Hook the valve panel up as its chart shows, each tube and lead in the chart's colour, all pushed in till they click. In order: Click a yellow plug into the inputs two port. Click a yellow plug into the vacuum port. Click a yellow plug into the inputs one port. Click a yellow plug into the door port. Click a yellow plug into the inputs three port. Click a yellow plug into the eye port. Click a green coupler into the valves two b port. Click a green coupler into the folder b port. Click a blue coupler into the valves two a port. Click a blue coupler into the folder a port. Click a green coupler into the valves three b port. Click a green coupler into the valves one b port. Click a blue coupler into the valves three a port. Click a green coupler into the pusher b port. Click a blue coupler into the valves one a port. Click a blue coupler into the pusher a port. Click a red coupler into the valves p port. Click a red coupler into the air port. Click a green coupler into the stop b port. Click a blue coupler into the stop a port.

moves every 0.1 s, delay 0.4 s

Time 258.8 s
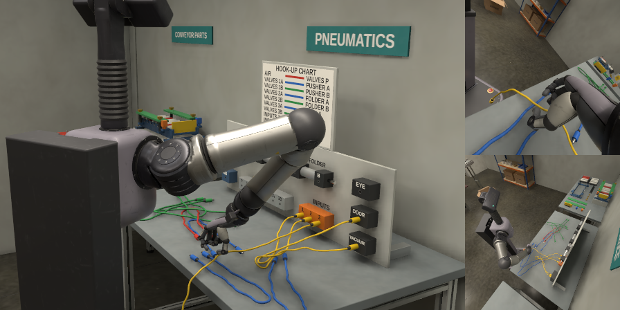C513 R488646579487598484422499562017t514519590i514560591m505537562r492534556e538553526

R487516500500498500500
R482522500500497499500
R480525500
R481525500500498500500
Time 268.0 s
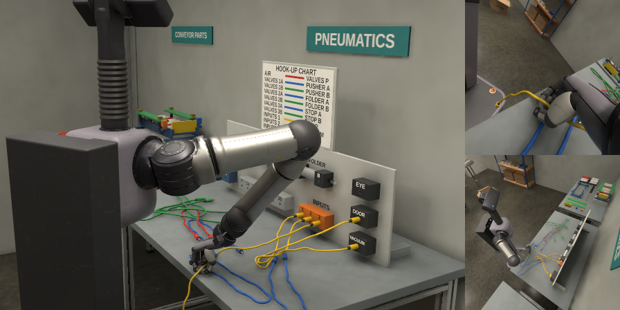C513 R480661579488598483419500559000t514534590i516540591m506537553r491536547e538561542

R500492500
R501485500
R501478500500499500500
R501470501
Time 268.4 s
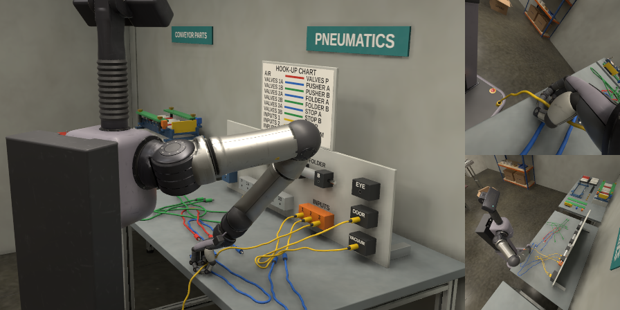C513 R480661579488598483419500559000t514534590i516540591m506537553r491536547e538561542

R502465501500498500500
R502461501500497500500
R502459501500497500500
R503457501500495500500
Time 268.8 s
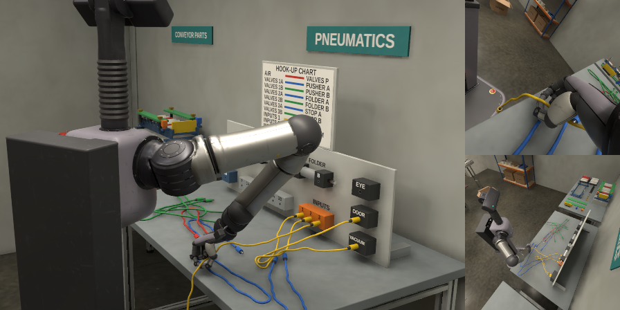C513 R480655579488598483419500559000t514534590i516540591m506537553r491536547e538556539

R505455501499493500500
R509453500499488500500
R511450500499484500500
R513448500500481500500e498500476
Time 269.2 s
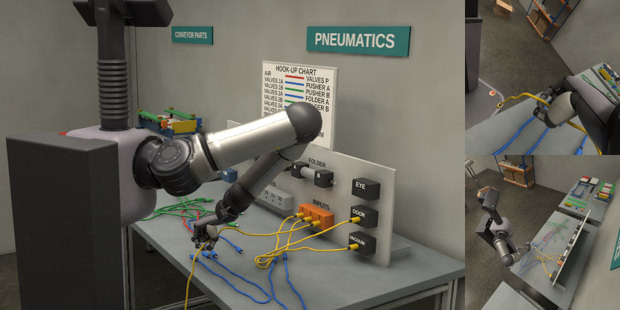C513 R481641579489598483417500556000t514534590i516540591m506537553r491536547e536548530

R515448500500480500500e499501482
R517452499500479500500e499500489
R519458498499478500500e500500496
R521470497499477500500e502504502
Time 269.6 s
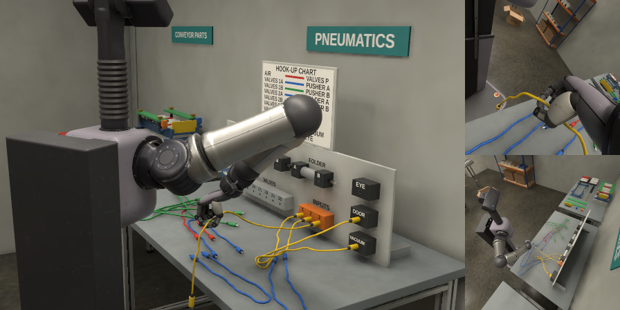C513 R485624579492598481409500541000t514534590i516540591m506537553r491536547e535545521

R523481496499477500500e503506505
R526490495499476500500
R527495494499476500500
R528497494500476500500
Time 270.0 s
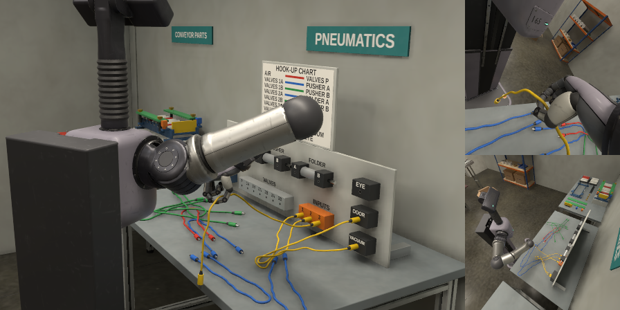C513 R492610578497598480401500517000t514534590i516540591m506537553r491536547e535546518

R528498494500477500500
R528498494500477499500t504520486i505482483m500501499
R528498494500476499500t504519487i505482484
R527498494500476499500t504521484i505481481
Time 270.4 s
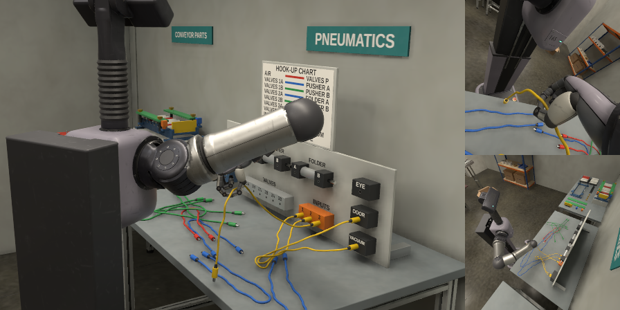C513 R502607576502598479401500489000t514534590i516540591m506537553r491536547e535546521

R527498494499476499500t504518488i504484485e498495508
R527497493499476499500t504517489i504484486e498495507
R528497493499477499500t503513492i503487490
R528497493500477500500t502511493i502489491
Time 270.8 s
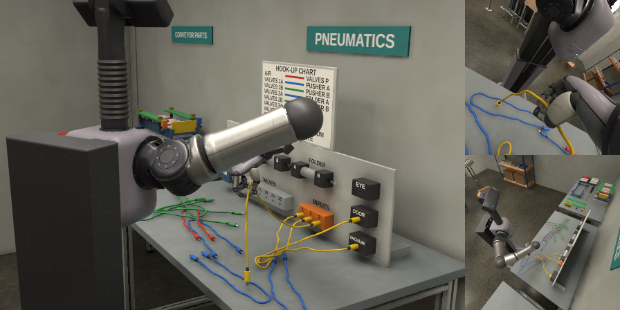C513 R512607574508598481408500462000t514534590i516540591m506538552r491536547e535546524

R528498494500477500500t503514491i503487489
R528498494500476500500t503513492i503488490e497494503
R527498494500476499500t503515490i503486488e494487504
R526497494500477499500t503514491i503486489e492483503
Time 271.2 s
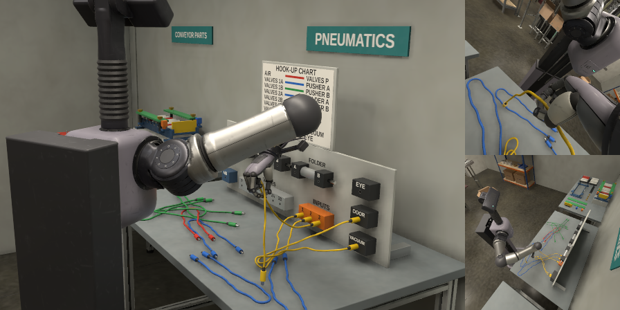C513 R522606572513598484422500438000t514534590i517540591m506538552r491536547e535545525

R524497494500479499500t503515490i503486488e492484501
R520498495500483499500t504517489i504484486e494488501
R515498496500487499500e495491500
Rt503514491i503486489
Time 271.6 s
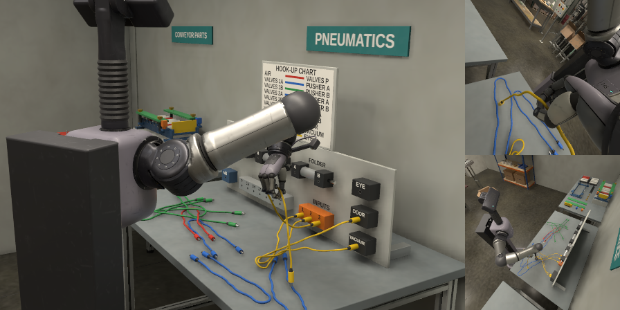C513 R532606570517598488442500419000t514534590i517540591m506538552r491536547e533542526

Rt502512493i502489491
hold
hold
hold
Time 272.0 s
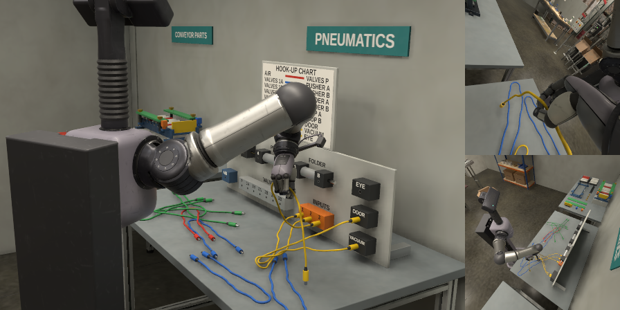C513 R538605568519598491457500410000t514534590i517540591m506538552r491536547e532539526

hold
hold
hold
hold
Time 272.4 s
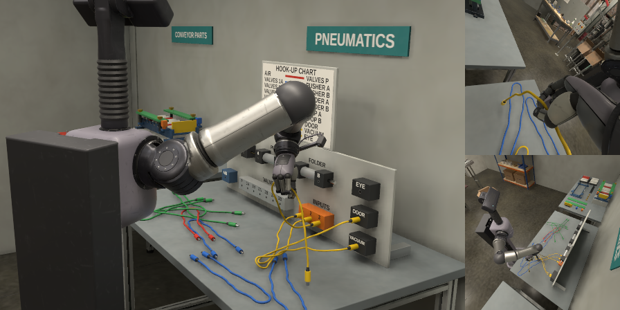C513 R538605568519598491457500410000t514534590i517540591m506538552r491536547e532538526

hold
hold
hold
hold
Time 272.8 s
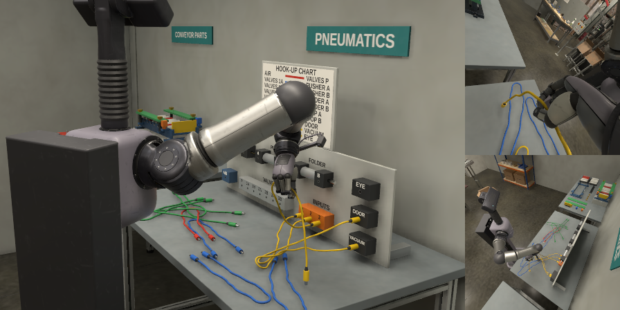C513 R538605568519598491457500410000t514534590i517540591m506538552r491536547e532538526

hold
hold
hold
hold
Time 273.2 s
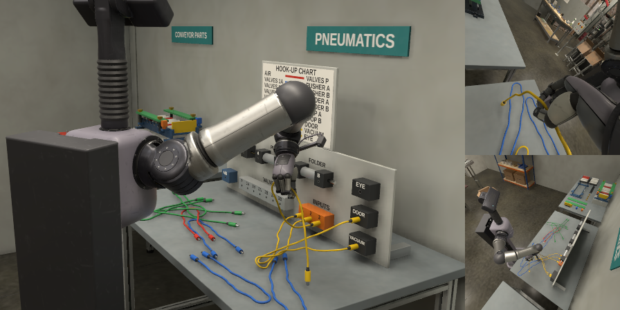C513 R538605568519598491457500410000t514534590i517540591m506538552r491536547e532538526

hold
hold
hold
hold
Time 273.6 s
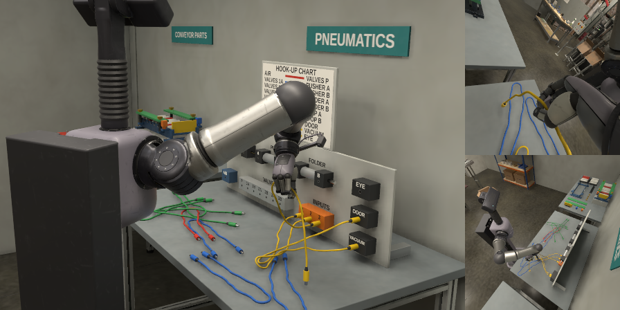C513 R538605568519598491457500410000t514534590i517540591m506538552r491536547e532538526

hold
hold
hold
hold
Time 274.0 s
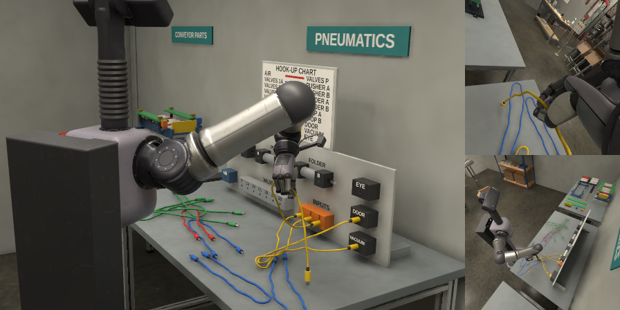C513 R538605568519598491457500410000t514534590i517540591m506538552r491536547e532538526

hold
hold
hold
hold
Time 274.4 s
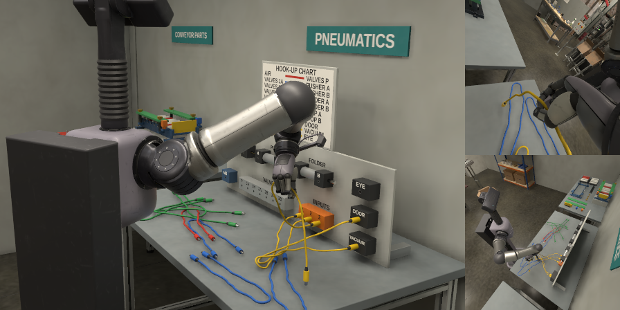C513 R538605568519598491457500410000t514534590i517540591m506538552r491536547e532538526

hold
hold
hold
hold
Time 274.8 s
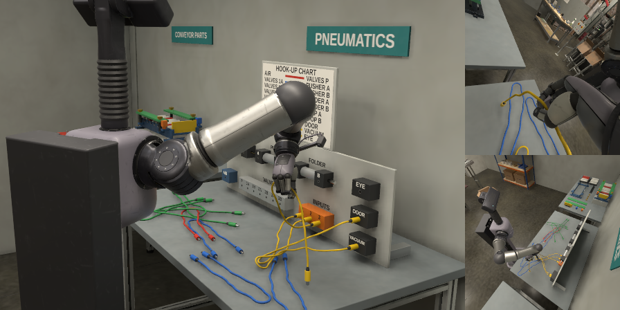C513 R538605568519598491457500410000t514534590i517540591m506538552r491536547e532538526

hold
hold
hold
hold
